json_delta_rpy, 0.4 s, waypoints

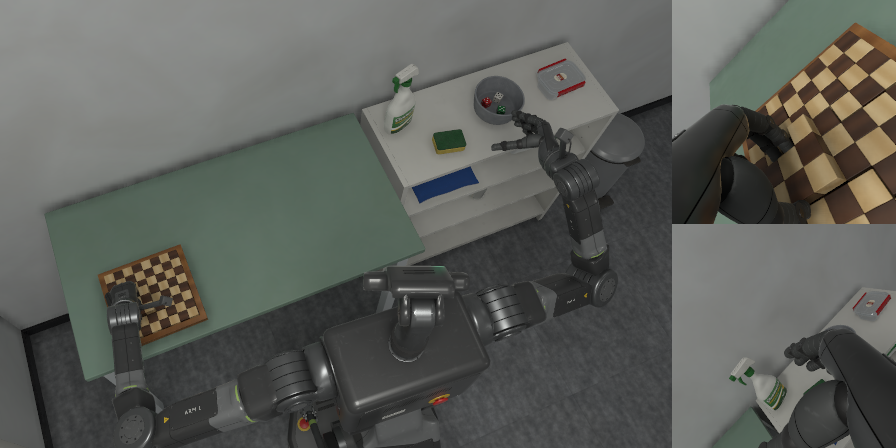R 400 -421 471, 67 60 -44, 63 -77 -9, 96, tips 15 -12 123, 21 106 124, 4 106 125, -13 107 122, -28 104 102. L 421 547 47, 0 6 -100, -100 -7 -1, 46, tips 16 -14 125, 24 -75 125, 6 -75 125, -10 -43 56, -22 -42 51. Base. Camera -262 265 1661, 42 -17 -89, -32 -95 3

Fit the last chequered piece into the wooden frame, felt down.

{"right": {"position": {"x": -0.1, "y": -0.4, "z": -0.1}, "thumb": {"thumb_x": -0.1, "thumb_y": 0.1, "thumb_z": 0.0}, "index": {"index_x": 0.0, "index_y": -0.1, "index_z": 0.1}, "middle": {"middle_x": -0.1, "middle_y": -0.1, "middle_z": 0.0}, "ring": {"ring_x": -0.1, "ring_y": -0.1, "ring_z": 0.0}, "little": {"little_x": 0.0, "little_y": -0.1, "little_z": 0.1}}, "left": {"position": {"x": -0.5, "y": -0.3, "z": -7.3}, "rotation": {"roll": 0.0, "pitch": 0.3, "yaw": -0.3}, "grip": 0.32, "thumb": {"thumb_x": 0.9, "thumb_y": -18.2, "thumb_z": -2.3}, "index": {"index_x": -1.5, "index_y": 8.8, "index_z": -1.0}, "middle": {"middle_x": -0.4, "middle_y": 8.8, "middle_z": -2.1}, "ring": {"ring_x": -0.1, "ring_y": 0.2, "ring_z": 0.0}, "little": {"little_x": 0.5, "little_y": 0.4, "little_z": 0.4}}}
